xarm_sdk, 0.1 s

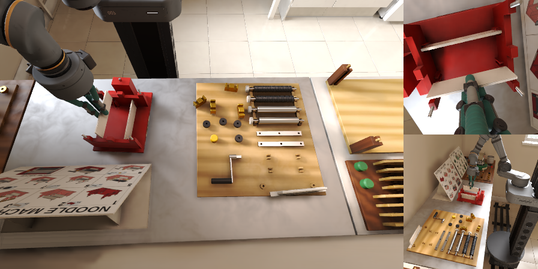R 467 -54 105, 0 1 -100, 90 45 1, 10. Base. Camera 764 238 632, -37 3 -93, 3 100 2
arm.set_servo_cartesian([467.0, -53.9, 104.8, 179.6, -0.3, 116.4])
arm.set_gripper_position(68)
base.move(0.0, 0.0, 0.0)

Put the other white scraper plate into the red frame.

arm.set_servo_cartesian([467.0, -53.9, 89.8, 179.5, -0.3, 116.4])
arm.set_gripper_position(43)
